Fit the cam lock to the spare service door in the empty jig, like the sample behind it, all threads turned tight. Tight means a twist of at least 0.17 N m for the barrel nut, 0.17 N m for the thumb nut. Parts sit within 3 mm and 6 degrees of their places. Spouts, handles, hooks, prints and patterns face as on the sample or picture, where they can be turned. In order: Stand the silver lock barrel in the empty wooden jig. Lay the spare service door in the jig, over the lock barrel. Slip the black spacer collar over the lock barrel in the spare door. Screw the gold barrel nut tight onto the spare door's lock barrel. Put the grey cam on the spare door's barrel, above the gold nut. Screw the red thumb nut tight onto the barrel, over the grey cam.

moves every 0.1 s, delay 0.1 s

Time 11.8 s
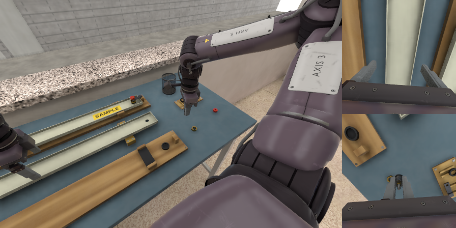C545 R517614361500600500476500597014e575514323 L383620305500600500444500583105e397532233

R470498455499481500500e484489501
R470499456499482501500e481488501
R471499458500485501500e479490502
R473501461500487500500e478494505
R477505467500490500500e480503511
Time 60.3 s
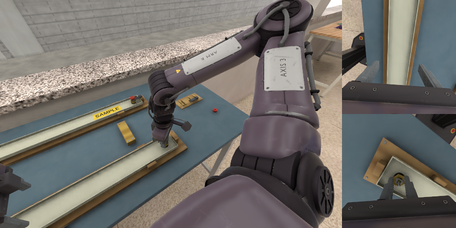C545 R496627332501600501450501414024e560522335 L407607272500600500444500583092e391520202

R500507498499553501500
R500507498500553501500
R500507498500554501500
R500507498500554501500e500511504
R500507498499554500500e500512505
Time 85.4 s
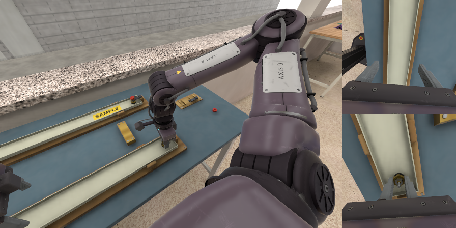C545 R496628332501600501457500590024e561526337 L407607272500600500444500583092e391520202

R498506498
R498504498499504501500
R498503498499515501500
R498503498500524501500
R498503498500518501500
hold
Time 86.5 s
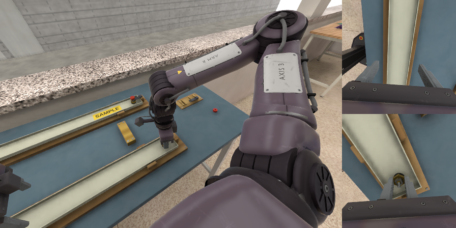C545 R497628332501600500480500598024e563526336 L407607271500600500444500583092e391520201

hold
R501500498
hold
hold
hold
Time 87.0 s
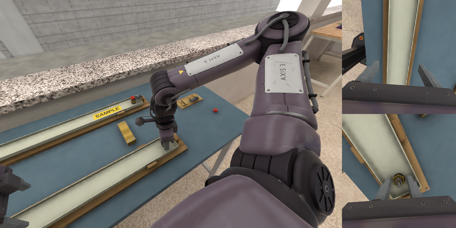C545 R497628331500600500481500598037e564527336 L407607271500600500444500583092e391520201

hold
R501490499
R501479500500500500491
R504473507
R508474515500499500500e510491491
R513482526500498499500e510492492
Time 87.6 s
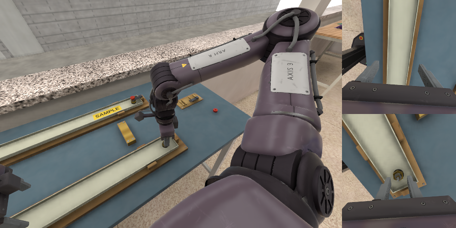C545 R497620333500600500481500598037e567525334 L407607271500600500444500583092e392520201

R517491535500497499500e509495494
R520497542500496500500e507493493
R521498546500495500500
R522497547501493500500
R523497547501492500500
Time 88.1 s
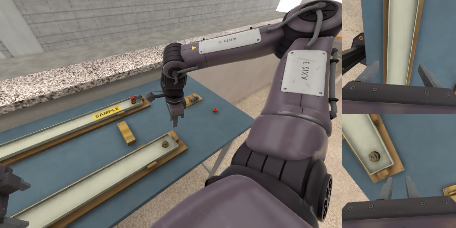C545 R507615356500600499473501596028e573522329 L407607271500600500444500583092e391520201

R523497547501492500500
R522498547501492500500
R522499547501491499500
R522499547501491499500
R522498547501492500500
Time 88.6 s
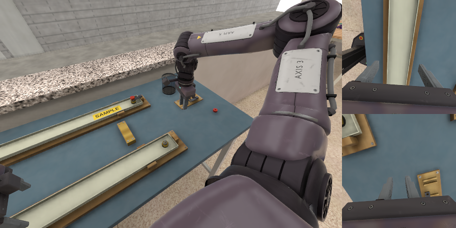C545 R520614383500600500458500591028e568521331 L407607271500600500444500583092e391519200

R522499545500493500500
R519502540501493500500
R515506533501494500500
R512514525501496500500
R509521517501497500500
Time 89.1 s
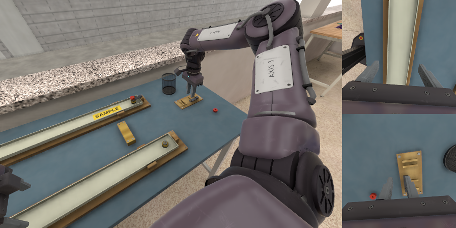C545 R530617405500600499447500585028e556524336 L407607271500600500444500583092e391519200

R506522510501498500500
R503517505
R502509501
R501502499
hold
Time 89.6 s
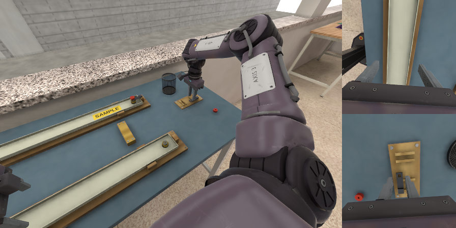C545 R532626410500600500445500583028e554529339 L407607271500600500444500583092e391519200

hold
hold
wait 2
R499498497
hold
R500498498500499500500
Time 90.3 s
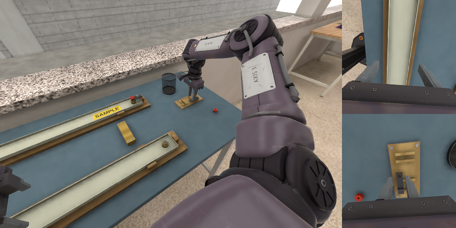C545 R532626410500600500445500583028e554529339 L407607271500600500444500583092e391519200

hold
R500499498
R498496495500500500508
R496489489
R492482480500502500500
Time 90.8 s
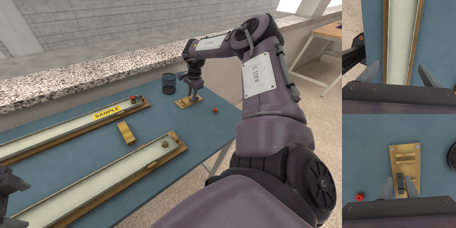C545 R531624408500600500444500583028e555527338 L407607271500600500444500583092e391519200

R489477472500505500500
R486479466500510500500
R483485461500516500500
R481492457500522500500
R480496454499527500500
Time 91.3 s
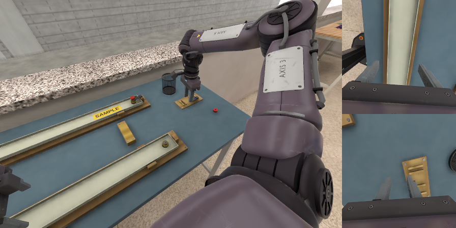C545 R524616392500600501461499592036e565522333 L407607271500600500444500583092e391520200

R479497452499533500500
R479497451499537500500e508499496
R478498451500539500500e503495496
R478498451500539500500e498493497
R478498451499537500500e497495499
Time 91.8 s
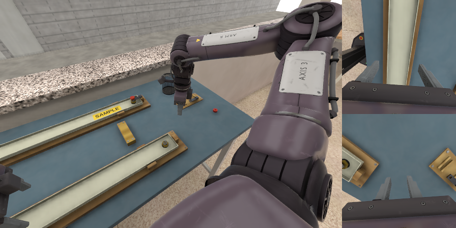C545 R511615364500600501533499595036e573522329 L407607271500600500444500583092e391520201

R479498451499532500500
R479498451499527500500
R479498452499521500500
R481500457499514501500
R484502465500508501500
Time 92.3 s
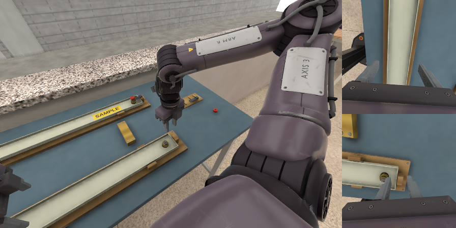C545 R500614339500600500571500571036e569519330 L407608271500600500444500583092e391520201

R489508475499504500500
R493517485499502500500
R497522492
R500521497
R501517499
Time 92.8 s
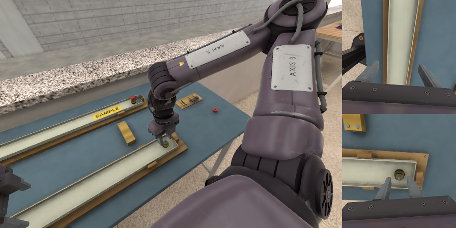C545 R496623331500600500574500568036e563520333 L407608271500600500444500583092e392520201

R501513499
R500508499500500500464
R501504499
hold
hold
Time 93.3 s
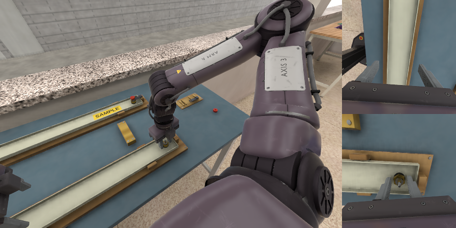C545 R496627331501600500574500568029e561521334 L407608271500600500444500583092e391520201

hold
hold
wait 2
R500499499500493501500
R500499499500482501500
R500499498500468500500
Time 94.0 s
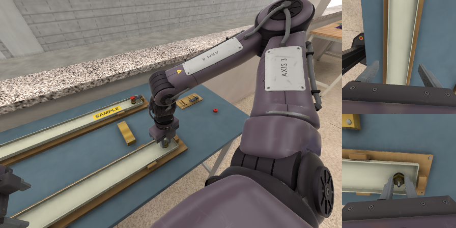C545 R496627331500600500569500572024e561521334 L407607271500600500444500583092e391520201

R500499498500455500500
R500499499500448500500e496496499
R500499499500447500500
R499499498500450500500
R499499498500454501500
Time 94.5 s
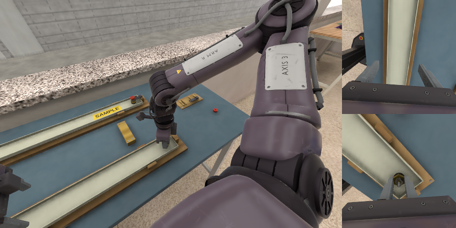C545 R496627331501600500489500599024e559518332 L407607271500600500444500583092e391520201

R500499498500466501500
R500499498500484500500
hold
hold
hold
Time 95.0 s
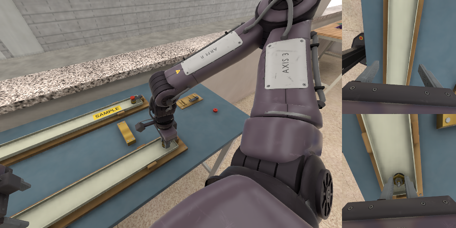C545 R496627331501600500451500587024e559516332 L407607271500600500444500583092e391520201

R499504498
R499509498500503501500
R500510498500518501500
R500509498499534500500
R500509498498541500500
R500509498499542500500
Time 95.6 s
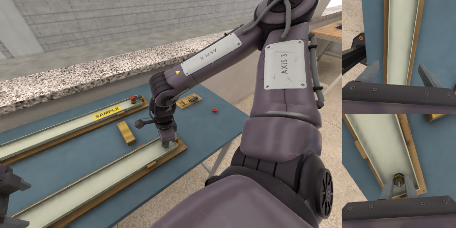C545 R496628332500600501475499597024e558517333 L407608272500600500444500583092e391520202

R500509498500542500500
R500508498500542501500
R500508498499543501500
R500508498499540501500
R500508498499526500500
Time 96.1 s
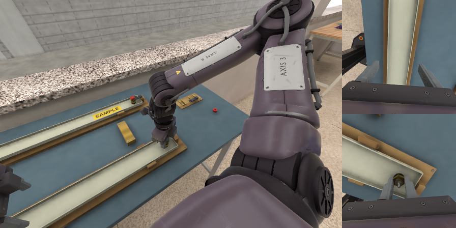C545 R496628332500600501550499587024e560521334 L407608272500600500444500583092e391520202

R500507499500511500500
hold
hold
R500505499
R500502499500503500500
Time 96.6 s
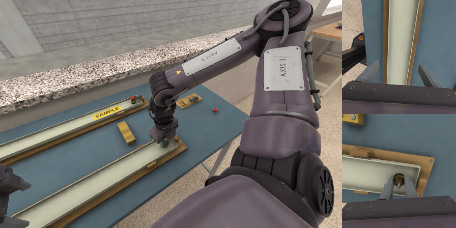C545 R496628332500600500567500574024e560522335 L407607272500600500444500583092e391520201

R500502499500512500500
R500502499500520500500
R500502498500516500500
hold
hold
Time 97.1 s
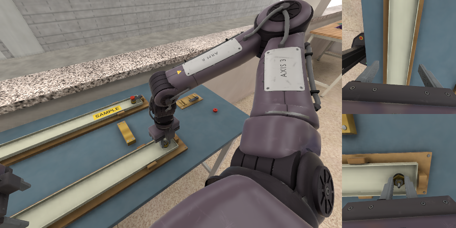C545 R496628331500600500580500560024e561522334 L407607271500600500444500583092e391520201

R500500498500502500513
R500499498
hold
hold
hold
hold
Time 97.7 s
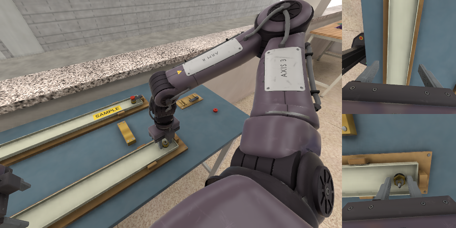C545 R496628331500600500581500559037e562522334 L407607271500600500444500583092e391520201

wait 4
R501500500
hold
hold
hold
R501489498500499500500
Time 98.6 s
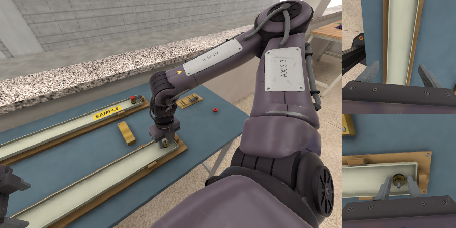C545 R496628331500600500581500559037e562522334 L407607271500600500444500583092e391520201

R501479500500496500491
R504473507500493500500
R508474515500490500500e514498493
R513482526500487500500
R517491535500484500500
